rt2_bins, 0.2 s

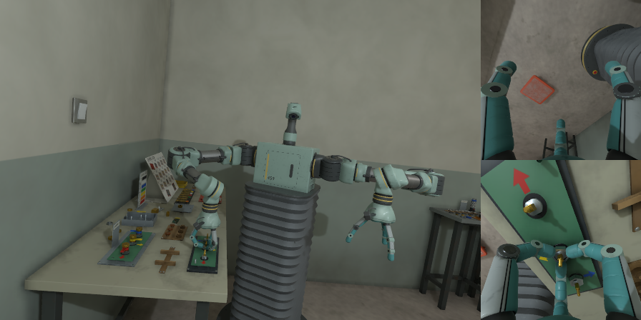R 457 -154 22, 0 0 -100, -42 -91 0, 19, tips 0 -18 132, 15 9 132, -15 9 132. L 301 422 151, 0 0 -100, 7 -100 0, 142, tips 0 82 147, 71 -41 147, -71 -41 147. Base. Camera 1314 357 488, -90 -43 -11, -44 89 11

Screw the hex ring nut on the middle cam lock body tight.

0 128 128 127 128 128 42 246 128 128 128 128 128 128 128 128 128 128 128 128 128 128 128 0 128 128 128 128 128 128 128 128 128 128 128 128
